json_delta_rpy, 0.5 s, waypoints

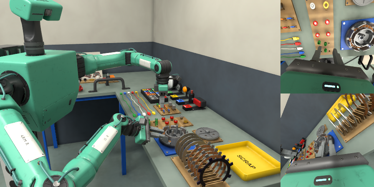R 586 67 114, 76 53 -37, 27 -78 -57, 12. L 542 341 145, 0 0 -100, 27 -96 0, 40. Base. Camera 714 -750 585, -25 91 -33, 97 26 0

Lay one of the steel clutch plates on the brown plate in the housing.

{"right": {"position": {"x": 45.6, "y": -30.1, "z": 0.7}, "rotation": {"roll": -30.6, "pitch": -7.7, "yaw": 13.6}}, "left": {"position": {"x": -0.1, "y": 0.0, "z": -0.2}}, "base": {"forward": -0.1, "left": -0.1, "turn_left": 0.0}}
